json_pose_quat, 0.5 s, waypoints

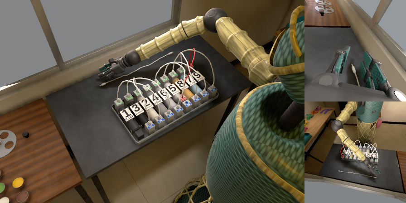R 977 -148 138, 64 51 -57, 62 -78 0, 41. Base. Camera 138 497 1295, 34 -47 -82, -80 -61 2
{"arm": {"position": [0.977, -0.148, 0.138], "rotation": [0.154, -0.835, -0.293, -0.439], "gripper": 0.041}, "base": [0.000, 0.000, 0.000]}

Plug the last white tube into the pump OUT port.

{"arm": {"position": [0.999, -0.167, 0.091], "rotation": [0.308, -0.687, -0.471, -0.461], "gripper": 0.044}}
